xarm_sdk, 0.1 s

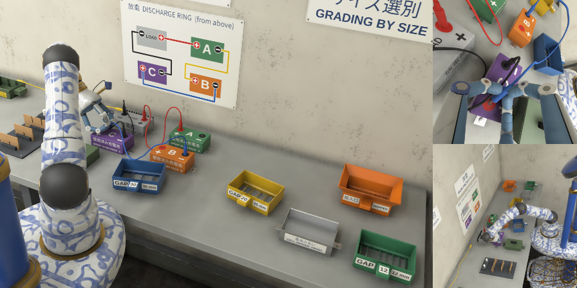R 478 167 914, -7 -73 -68, -99 0 11, 8, tips 0 -14 132, 8 9 131, -6 8 130. Base. Camera -572 -617 1690, 79 30 -54, 39 -92 6
arm.set_servo_cartesian([477.5, 167.2, 914.1, 171.2, -46.5, -83.8])
arm.set_gripper_position(47)
arm.move_thumb(0.0, -13.6, 132.1)
arm.move_index(7.8, 9.3, 131.0)
arm.move_middle(-5.8, 8.2, 130.2)
base.move(0.0, 0.0, 0.0)

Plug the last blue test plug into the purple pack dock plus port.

arm.set_servo_cartesian([477.9, 173.8, 915.2, 170.0, -45.9, -83.0])
arm.set_gripper_position(0)
arm.move_thumb(0.0, -1.1, 124.6)
arm.move_index(-3.2, -2.2, 121.0)
arm.move_middle(2.7, -1.3, 121.3)
base.move(0.1, 0.0, 0.0)
